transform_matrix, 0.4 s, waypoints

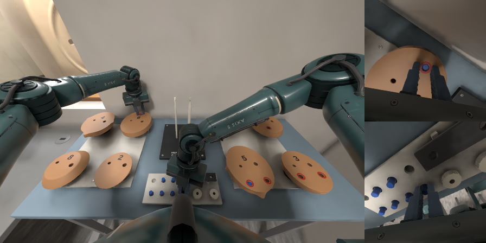R 275 -4 23, -25 9 -97, -34 -94 0, 10. L 644 225 77, 13 5 -99, 34 -94 -1, 20. Base. Head 0 40. Camera 114 0 459, 76 0 -64, 0 -100 0
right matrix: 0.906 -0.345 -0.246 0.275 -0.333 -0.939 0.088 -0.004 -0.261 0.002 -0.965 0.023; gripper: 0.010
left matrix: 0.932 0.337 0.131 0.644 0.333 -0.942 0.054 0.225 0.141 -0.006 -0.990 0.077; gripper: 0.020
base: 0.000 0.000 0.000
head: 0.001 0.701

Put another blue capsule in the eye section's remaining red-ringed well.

right matrix: 0.906 -0.345 -0.245 0.276 -0.333 -0.939 0.089 -0.024 -0.260 0.001 -0.966 0.087; gripper: 0.000
left matrix: 0.899 0.425 0.104 0.608 0.426 -0.905 0.016 0.230 0.101 0.030 -0.994 0.127; gripper: 0.063
